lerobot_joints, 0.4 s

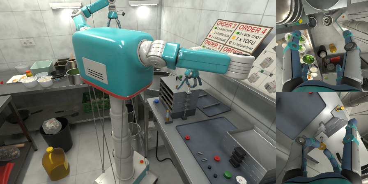R joints 40 82 -48 133 81 -84 2, 316 -337 264, 0 1 -100, 54 84 1, 17, tips 0 -15 111, 84 0 118, 0 15 111, -79 0 120. L joints 84 88 -53 99 -71 112 -54, 396 416 536, 0 0 -100, 0 -100 0, 126, tips 0 73 123, 73 0 123, 0 -73 123, -73 0 123. Torso joints 660. Base. Camera -541 -649 746, 65 56 -52, 65 -76 -2
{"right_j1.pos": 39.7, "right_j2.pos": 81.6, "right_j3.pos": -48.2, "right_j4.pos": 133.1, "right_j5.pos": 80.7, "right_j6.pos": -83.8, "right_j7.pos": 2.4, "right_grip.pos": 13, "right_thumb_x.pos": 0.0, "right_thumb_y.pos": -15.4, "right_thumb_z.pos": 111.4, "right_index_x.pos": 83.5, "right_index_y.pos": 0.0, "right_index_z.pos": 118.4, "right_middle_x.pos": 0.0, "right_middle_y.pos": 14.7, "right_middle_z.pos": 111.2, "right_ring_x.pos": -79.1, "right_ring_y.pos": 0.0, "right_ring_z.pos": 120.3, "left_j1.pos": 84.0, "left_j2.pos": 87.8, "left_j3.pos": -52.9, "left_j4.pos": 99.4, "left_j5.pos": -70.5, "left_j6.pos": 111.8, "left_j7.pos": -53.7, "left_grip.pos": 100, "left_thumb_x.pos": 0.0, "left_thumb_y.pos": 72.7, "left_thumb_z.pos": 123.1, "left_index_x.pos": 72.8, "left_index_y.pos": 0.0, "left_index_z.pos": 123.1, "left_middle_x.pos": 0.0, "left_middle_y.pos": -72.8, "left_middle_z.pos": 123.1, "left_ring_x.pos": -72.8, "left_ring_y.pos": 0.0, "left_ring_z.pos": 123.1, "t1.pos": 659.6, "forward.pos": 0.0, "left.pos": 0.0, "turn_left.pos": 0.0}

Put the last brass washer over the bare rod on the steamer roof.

{"right_j1.pos": 38.6, "right_j2.pos": 81.9, "right_j3.pos": -48.5, "right_j4.pos": 133.8, "right_j5.pos": 79.7, "right_j6.pos": -83.0, "right_j7.pos": 2.6, "right_grip.pos": 1, "right_thumb_x.pos": 0.0, "right_thumb_y.pos": -12.1, "right_thumb_z.pos": 108.6, "right_index_x.pos": 87.0, "right_index_y.pos": 0.0, "right_index_z.pos": 115.8, "right_middle_x.pos": 0.0, "right_middle_y.pos": 9.0, "right_middle_z.pos": 107.7, "right_ring_x.pos": -78.7, "right_ring_y.pos": 0.0, "right_ring_z.pos": 120.5, "left_j1.pos": 84.0, "left_j2.pos": 87.8, "left_j3.pos": -52.9, "left_j4.pos": 99.4, "left_j5.pos": -70.5, "left_j6.pos": 111.8, "left_j7.pos": -53.7, "left_grip.pos": 100, "left_thumb_x.pos": 0.0, "left_thumb_y.pos": 72.7, "left_thumb_z.pos": 123.1, "left_index_x.pos": 72.8, "left_index_y.pos": 0.0, "left_index_z.pos": 123.1, "left_middle_x.pos": 0.0, "left_middle_y.pos": -72.8, "left_middle_z.pos": 123.1, "left_ring_x.pos": -72.8, "left_ring_y.pos": 0.0, "left_ring_z.pos": 123.1, "t1.pos": 659.6, "forward.pos": 0.0, "left.pos": -0.1, "turn_left.pos": 0.0}
